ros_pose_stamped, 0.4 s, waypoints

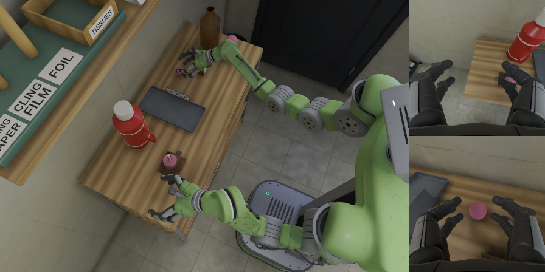R 794 -335 879, 78 27 -56, 33 -95 0, 56, tips 18 -35 147, 18 36 146, -18 36 147, -18 -35 147. L 535 276 1089, 77 13 -63, 17 -99 0, 90, tips 18 53 146, 18 -53 146, -18 -52 146, -18 52 146. Base. Camera 343 388 1954, 17 -37 -91, -90 -43 1
right_pose: {position: {x: 0.7936, y: -0.3353, z: 0.8786}, orientation: {x: -0.871, y: -0.146, z: -0.462, w: 0.077}}
right_gripper: {position: 0.0555}
right_thumb: {thumb_x: 0.0184, thumb_y: -0.0355, thumb_z: 0.1466}
right_index: {index_x: 0.0184, index_y: 0.0361, index_z: 0.1464}
right_middle: {middle_x: -0.0184, middle_y: 0.0357, middle_z: 0.1467}
right_ring: {ring_x: -0.0184, ring_y: -0.0355, ring_z: 0.1467}
left_pose: {position: {x: 0.5346, y: 0.2760, z: 1.0893}, orientation: {x: -0.898, y: -0.078, z: -0.431, w: 0.036}}
left_gripper: {position: 0.0899}
left_thumb: {thumb_x: 0.0185, thumb_y: 0.0531, thumb_z: 0.1462}
left_index: {index_x: 0.0184, index_y: -0.0528, index_z: 0.1463}
left_middle: {middle_x: -0.0184, middle_y: -0.0524, middle_z: 0.1464}
left_ring: {ring_x: -0.0184, ring_y: 0.0525, ring_z: 0.1464}
base: {forward: 0.0000, left: 0.0000, turn_left: 0.000}

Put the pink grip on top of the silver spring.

right_pose: {position: {x: 0.8148, y: -0.3276, z: 0.8614}, orientation: {x: -0.871, y: -0.145, z: -0.463, w: 0.075}}
right_gripper: {position: 0.0553}
right_thumb: {thumb_x: 0.0184, thumb_y: -0.0357, thumb_z: 0.1467}
right_index: {index_x: 0.0184, index_y: 0.0362, index_z: 0.1463}
right_middle: {middle_x: -0.0184, middle_y: 0.0360, middle_z: 0.1467}
right_ring: {ring_x: -0.0184, ring_y: -0.0357, ring_z: 0.1467}
left_pose: {position: {x: 0.5344, y: 0.2762, z: 1.0893}, orientation: {x: -0.898, y: -0.078, z: -0.431, w: 0.036}}
left_gripper: {position: 0.0902}
left_thumb: {thumb_x: 0.0185, thumb_y: 0.0532, thumb_z: 0.1462}
left_index: {index_x: 0.0184, index_y: -0.0531, index_z: 0.1463}
left_middle: {middle_x: -0.0184, middle_y: -0.0527, middle_z: 0.1463}
left_ring: {ring_x: -0.0184, ring_y: 0.0528, ring_z: 0.1464}
base: {forward: 0.0000, left: 0.0001, turn_left: 0.000}
